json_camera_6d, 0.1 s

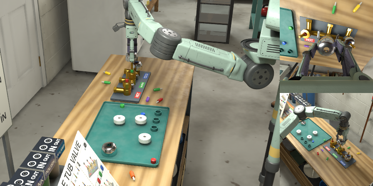R -36 -175 1806, -1 88 47, 0 -47 88, 56. Camera 869, 1 -88 -47
{"arm": {"position": [-0.036, -0.175, 1.806], "rotation": [-1.000, -0.008, -0.002, 0.002, -0.469, 0.883], "gripper": 0.056}}

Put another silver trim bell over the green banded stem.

{"arm": {"position": [-0.035, -0.174, 1.815], "rotation": [-1.000, -0.010, -0.003, 0.002, -0.473, 0.881], "gripper": 0.048}}
